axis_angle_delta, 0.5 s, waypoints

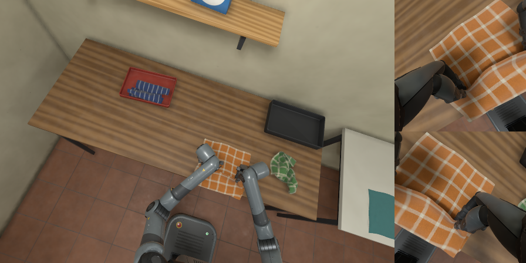R 521 -86 42, -58 10 -81, 81 -1 -58, 0, tips 16 37 125, 24 50 125, 6 50 125, -14 43 56. L 523 114 44, -58 -9 -81, -81 1 59, 0, tips 16 -37 124, 24 -49 124, 6 -48 125, -14 -43 56. Base. Camera 309 220 1146, 35 -1 -94, 28 -95 11

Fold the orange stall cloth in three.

right position: 0.9 -0.5 -0.7; rotation: 0.27 0.96 0.00 1.0; thumb: 0.1 1.3 -0.4; index: -0.1 -0.7 -0.2; middle: 0.0 -0.5 -0.3; ring: 0.0 0.0 0.0
left position: 0.9 -0.5 -0.7; rotation: -0.19 0.98 0.00 1.1; thumb: 0.1 -1.1 -0.3; index: -0.1 0.5 -0.2; middle: 0.0 0.4 -0.2; ring: 0.0 0.1 0.1
base: 0.0 0.0 0.0
